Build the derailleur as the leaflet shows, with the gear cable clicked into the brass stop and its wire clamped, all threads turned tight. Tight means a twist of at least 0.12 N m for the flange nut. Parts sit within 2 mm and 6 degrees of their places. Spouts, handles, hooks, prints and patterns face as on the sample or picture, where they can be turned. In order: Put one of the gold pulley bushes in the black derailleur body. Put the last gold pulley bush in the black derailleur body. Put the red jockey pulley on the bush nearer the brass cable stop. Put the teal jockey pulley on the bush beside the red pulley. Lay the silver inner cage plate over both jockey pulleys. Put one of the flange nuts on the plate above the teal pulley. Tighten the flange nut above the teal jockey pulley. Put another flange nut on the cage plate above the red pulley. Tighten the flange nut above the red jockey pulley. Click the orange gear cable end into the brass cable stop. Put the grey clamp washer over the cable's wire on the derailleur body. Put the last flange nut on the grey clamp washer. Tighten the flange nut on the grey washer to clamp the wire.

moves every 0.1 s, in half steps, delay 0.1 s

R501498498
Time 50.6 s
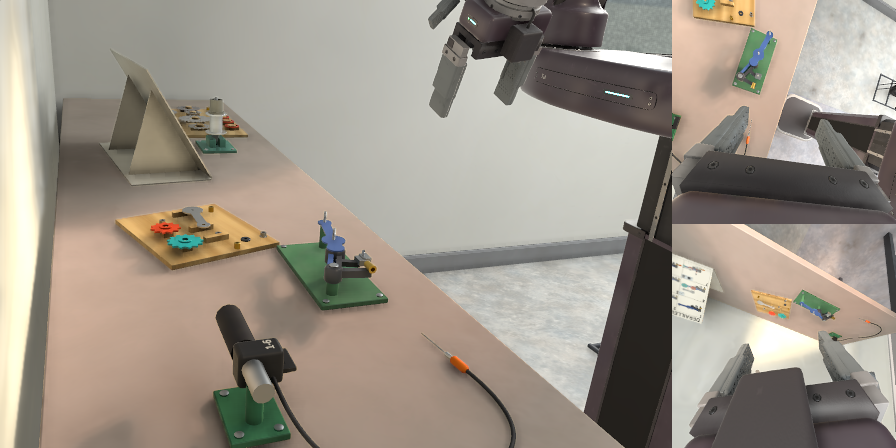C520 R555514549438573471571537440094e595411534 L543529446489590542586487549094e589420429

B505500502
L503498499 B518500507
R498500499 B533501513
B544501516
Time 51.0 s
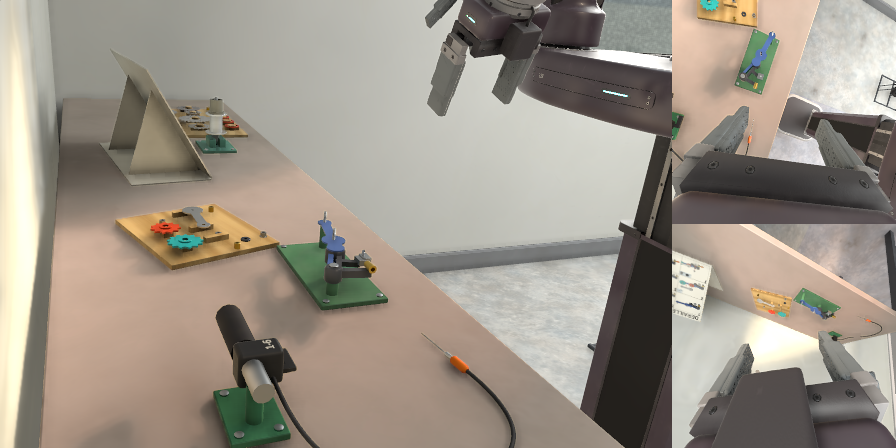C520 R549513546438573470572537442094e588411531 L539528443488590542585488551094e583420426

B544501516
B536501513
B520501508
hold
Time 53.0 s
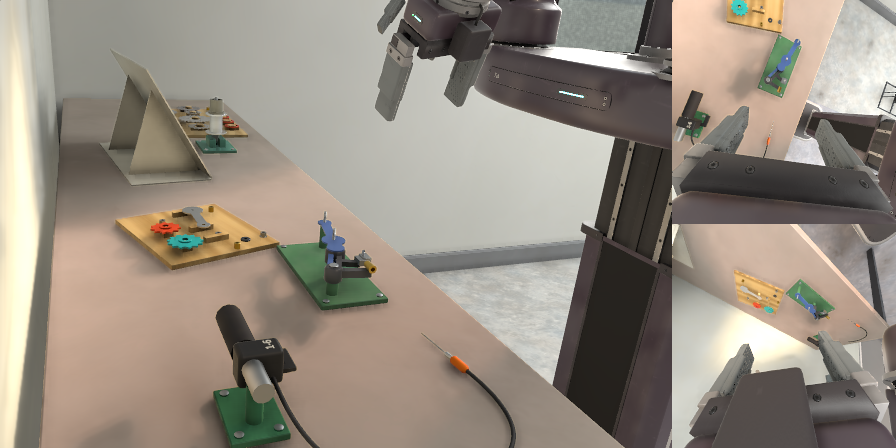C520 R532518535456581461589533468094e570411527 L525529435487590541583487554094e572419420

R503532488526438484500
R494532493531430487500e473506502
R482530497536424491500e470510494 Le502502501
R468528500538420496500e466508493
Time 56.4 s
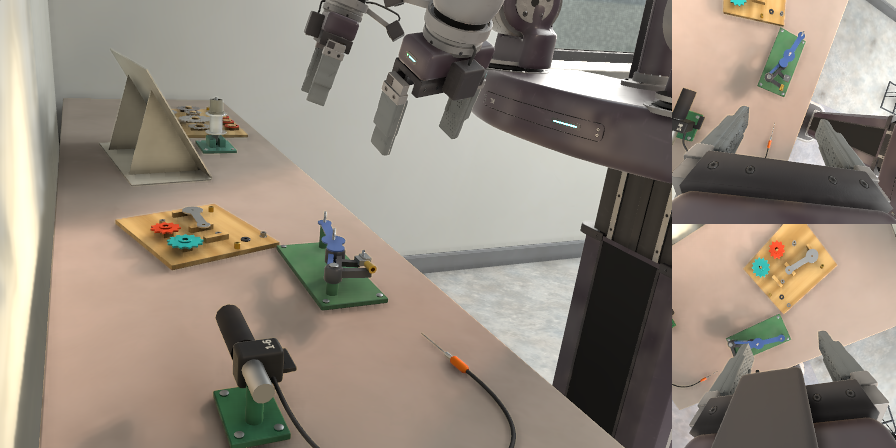C520 R493542506472596496487500599094e546428513 L525541435487590542583487554094e571431420

R502540501e502544501 L503540499e502542501
R503542499e500544500 L504542500e500544500
R503542499e500544500 L504542500e500544500
R503542499e500544500 L502544501e500544500
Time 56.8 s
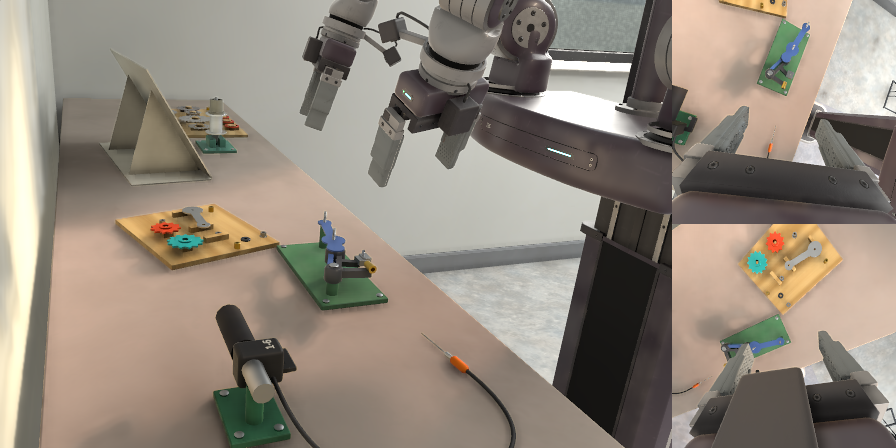C520 R493551506472596496487500599094e546437513 L525550434487590542583487554094e571441420

R502540501e502544501 L502542501e500544500
R504542501e500544500 L502542501e500544500
R502540501e500542500 L502540501e500542500
R502538501e502542501 L502538501e502540501
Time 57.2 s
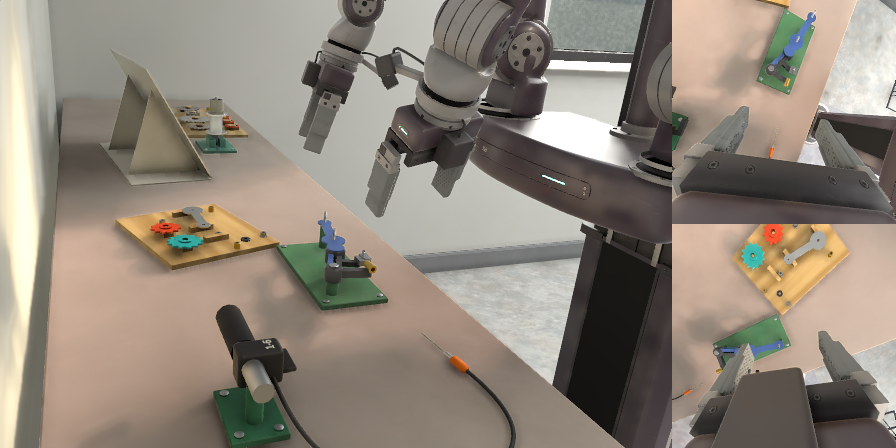C520 R493560506472596496487500599094e546446513 L525560435487590542583487554094e571450420

R502528501e510536502 L503528499e510536502
R504514500e510522502 L503514499e510522502
Re506508500
R502498501500500500500
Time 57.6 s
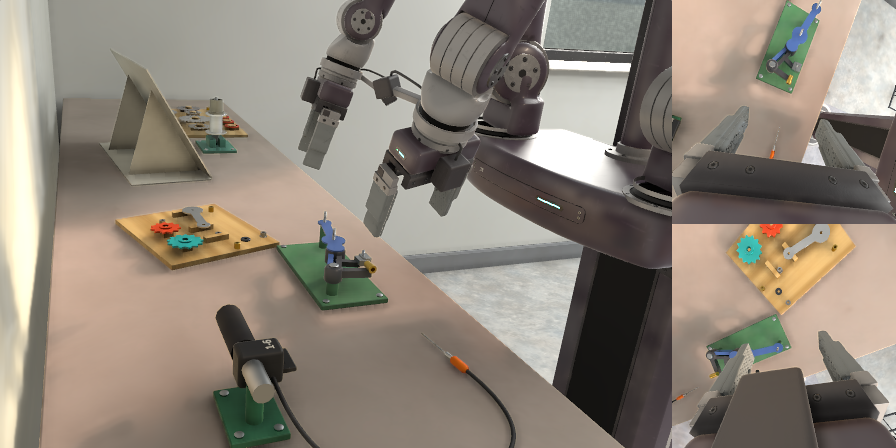C520 R493564506472596496487500599094e548451513 L525563434487590542583487554094e573455420

L502500501
hold
R503500499500500500460
R495504496500500500460 L504500495500498500500
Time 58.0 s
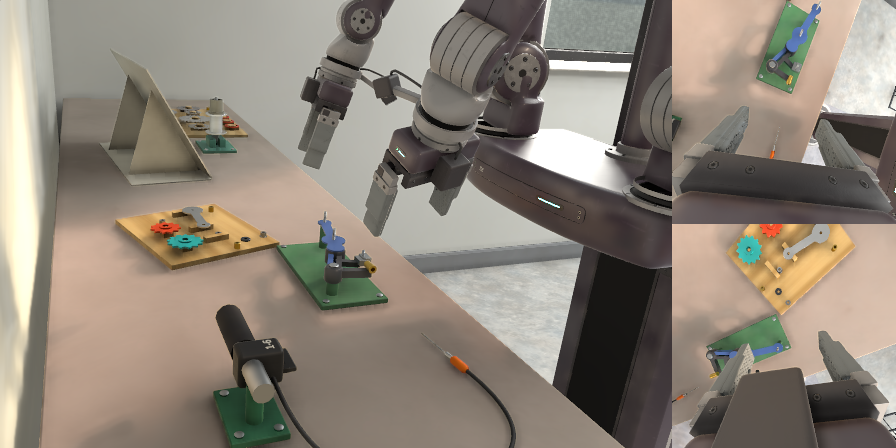C520 R493564506473596496487500599092e547451513 L525564434487590541583487554094e573455420

R482512491500498500460 L508500486500496500500
R464526481500496504460 L513498473500490500500
R445540471498494510468 L518498460500486500500
R434548465497492514500 L521500453500482500500
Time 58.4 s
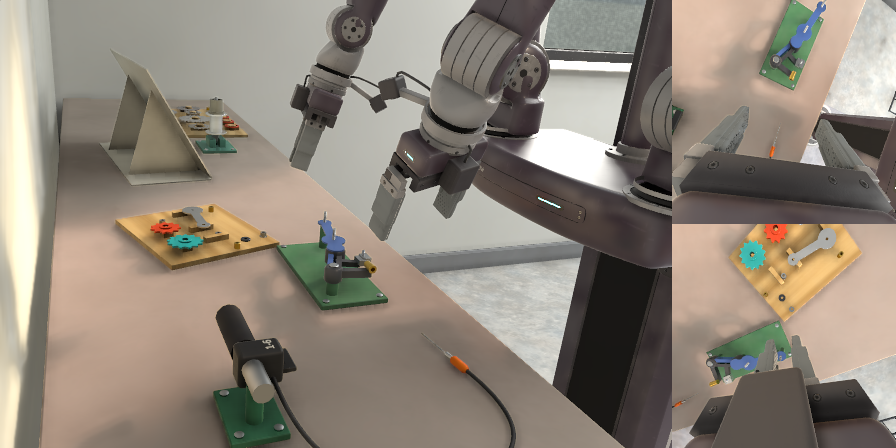C520 R486570502470595495484500599020e539455511 L527563429484590541580487559094e575454418

R431554463498492516500 L521500448500480500500
R433556464498494516500 L519500452500482500500
R436560466497494514500 L519500458498484499500
R447560472498496510500 L515500469498488499500
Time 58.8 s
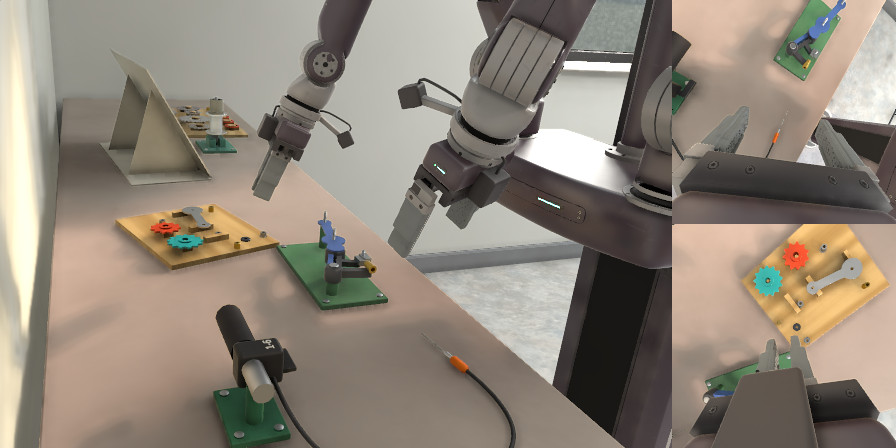C520 R471582495462592492480500598020e524467506 L531564419479590539571487569094e578454414

R460558477499496508500 L509500482498492499500
R474546485
R488528493
R498512499
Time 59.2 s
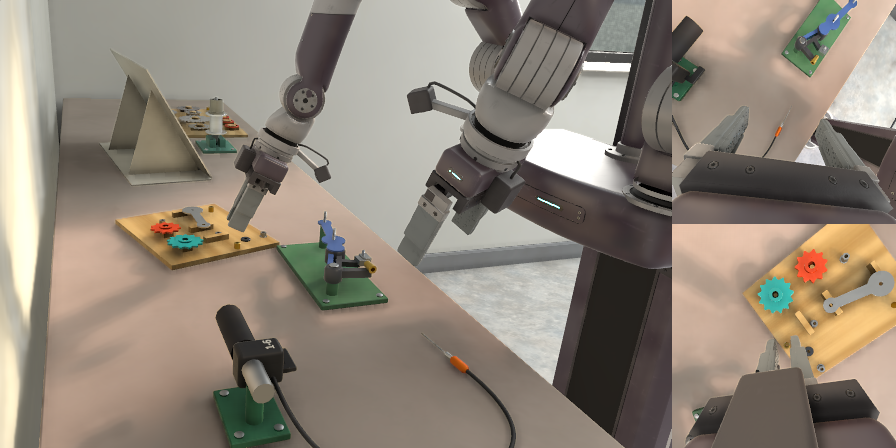C520 R465592492459591491478500598020e517476503 L532564416478590537569487572094e579453414

R502504501
hold
R500500500 L503498499
hold
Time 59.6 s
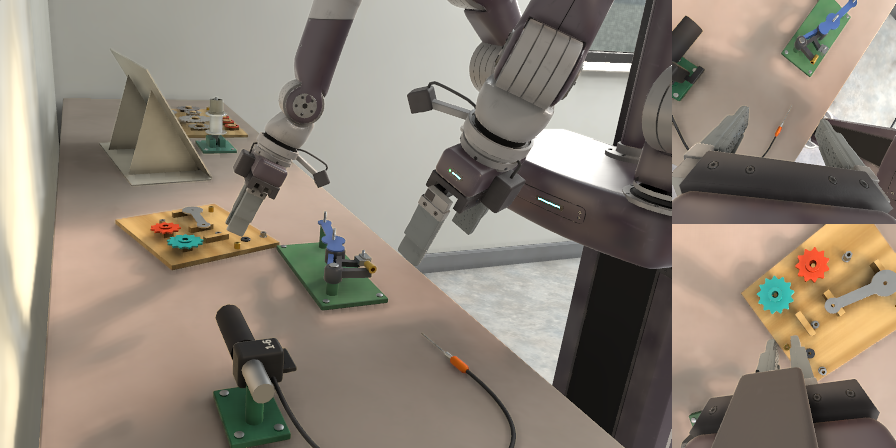C520 R465593492459591491478500598020e516477503 L532564416478590537569487572094e579453414

hold
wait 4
L504498501
hold
hold
